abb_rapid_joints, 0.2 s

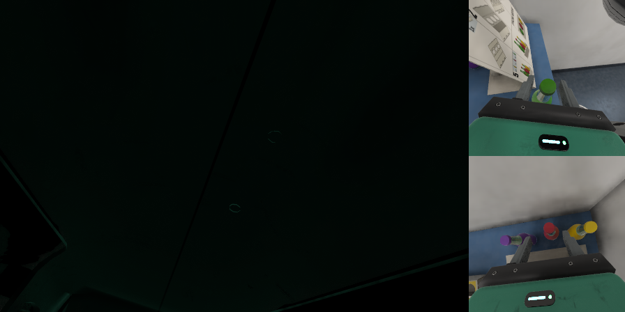R joints 33 8 55 79 4 -87 126, 607 -627 1075, 53 1 -85, -1 -100 -1, 65. L joints 24 -7 -64 75 -120 58 -57, 365 -305 1019, -25 -75 -61, -95 32 0, 53. Torso joints 945. Base. Camera 161 213 1322, 49 -74 -45, -83 -56 3
T_ROB_R: MoveAbsJ [33.0,8.1,54.8,79.1,4.0,-86.6,125.5], vmax, fine, tool0;
T_ROB_R: g_MoveTo 65.1;
T_ROB_L: MoveAbsJ [24.4,-7.3,-63.7,75.1,-119.5,57.8,-57.0], vmax, fine, tool0;
T_ROB_L: g_MoveTo 53.3;
Set_torso [945.0];
Set_base [0.0,0.0,0.0];

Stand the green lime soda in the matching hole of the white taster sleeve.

T_ROB_L: MoveAbsJ [24.5,-7.4,-63.7,74.9,-119.5,57.8,-57.0], vmax, fine, tool0;
T_ROB_L: g_MoveTo 13.3;
Set_base [-0.1,-0.1,0.0];
